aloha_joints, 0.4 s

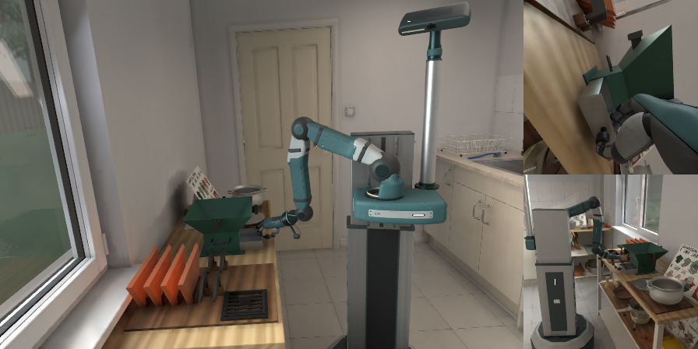R joints 103 59 126 -69 -35, -62 -497 41, -45 -42 -79, 25 -91 33, 30, tips 15 26 124, 21 70 125, 4 72 125. Torso joints 704. Base. Camera 1308 -124 668, -94 -26 -23, -25 97 -6
[1.798, 1.023, 2.201, -1.205, -0.602, 0.31, 0.015, 0.026, 0.124, 0.021, 0.070, 0.125, 0.004, 0.072, 0.125, 0.704, 0.000, 0.000, 0.000]

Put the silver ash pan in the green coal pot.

[1.770, 1.027, 2.110, -1.115, -0.603, 0.16, 0.017, 0.042, 0.120, 0.021, 0.060, 0.122, 0.004, 0.069, 0.124, 0.704, 0.000, 0.000, 0.000]
